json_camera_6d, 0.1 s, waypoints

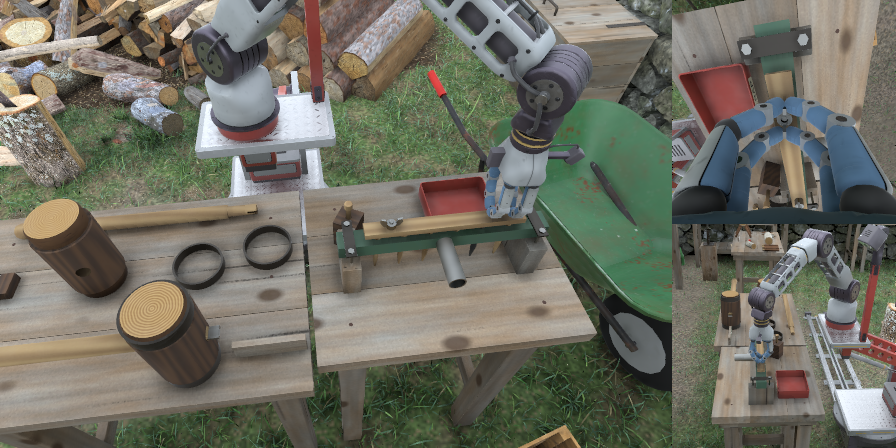R 300 -32 752, 3 63 78, -1 78 -63, 0, tips 18 -6 146, 18 8 146, -18 7 146, -18 -7 146. Base. Camera 739, -3 -63 -78
{"arm": {"position": [0.300, -0.032, 0.752], "rotation": [0.999, -0.009, -0.033, -0.014, 0.779, -0.627], "gripper": 0.000, "thumb": [0.018, -0.006, 0.146], "index": [0.018, 0.008, 0.146], "middle": [-0.018, 0.007, 0.146], "ring": [-0.018, -0.007, 0.146]}, "base": [0.000, 0.000, 0.000]}

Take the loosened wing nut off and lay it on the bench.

{"arm": {"position": [0.300, -0.031, 0.751], "rotation": [0.821, -0.460, 0.337, 0.570, 0.629, -0.529], "gripper": 0.000, "thumb": [0.018, 0.009, 0.138], "index": [0.018, -0.014, 0.134], "middle": [-0.018, -0.014, 0.134], "ring": [-0.018, 0.015, 0.133]}, "base": [0.000, 0.000, 0.000]}
